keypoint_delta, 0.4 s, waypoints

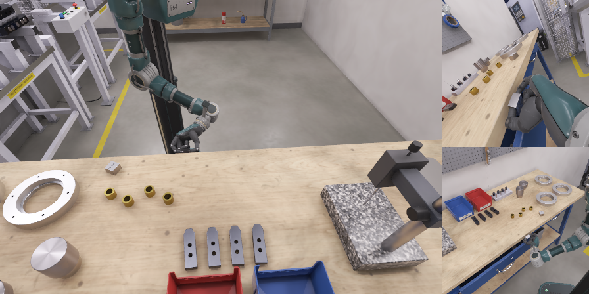R -138 628 574, 6 33 -94, -100 -2 -7, 18, tips 19 23 107, 18 69 108, 6 45 63, -10 43 56, -22 42 51. Camera 1506, 0 72 70, 100 1 0

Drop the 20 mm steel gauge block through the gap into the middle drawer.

R500500500507500500493499499t499494500i500506500m500500503r500499501l501499501
